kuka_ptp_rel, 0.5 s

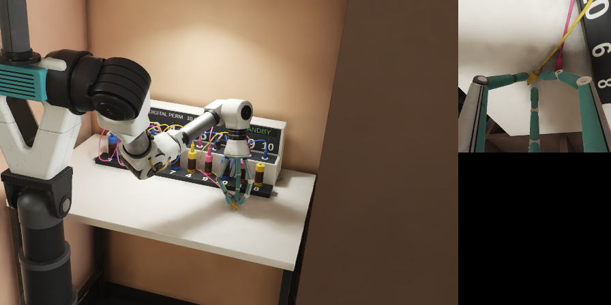R joints 38 -11 30 75 -40 -113 25, 501 -378 28, -24 -11 -97, 56 -83 -4, 26, tips 0 -19 199, 17 10 200, -17 10 199. Torso joints 494. Base. Camera -886 -646 864, 88 19 -43, 25 -97 8

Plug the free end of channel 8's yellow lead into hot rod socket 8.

PTP_REL {A1 -0.79, A2 0.45, A3 0.56, A4 -2.92, A5 1.01, A6 3.10, A7 1.94}
GRIP(21.1)
SET_thumb({thumb_x 0.0, thumb_y 4.2, thumb_z -0.1})
SET_index({index_x -2.3, index_y -1.6, index_z -0.2})
SET_middle({middle_x 3.2, middle_y -1.5, middle_z 0.0})
